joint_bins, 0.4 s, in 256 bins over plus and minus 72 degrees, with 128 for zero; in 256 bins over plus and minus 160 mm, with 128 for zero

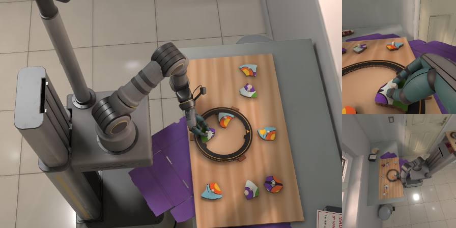R joints -29 54 11 118 108 -71 54, 385 41 804, 67 -34 -66, -43 -90 4, 5, tips 13 26 104, 13 50 106, 6 37 59. Torso joints 567. Base. Camera 247 -712 2503, 0 44 -90, 100 -7 -3

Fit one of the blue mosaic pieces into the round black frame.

129 120 128 134 126 128 125 53 128 123 128 127 135 128 128 128 129 128 128 128 128
